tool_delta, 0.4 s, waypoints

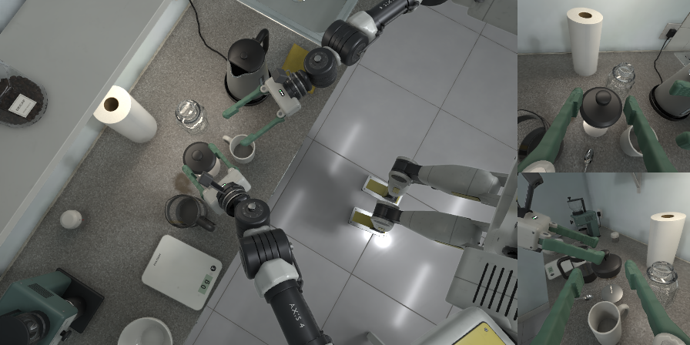R -54 793 231, -82 26 -51, -53 0 85, 71. L -147 808 146, -54 57 62, 75 0 66, 70. Camera 1012, 0 99 14, 100 0 0

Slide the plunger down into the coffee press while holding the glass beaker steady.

R500499500500500500500 L478475423502506499554
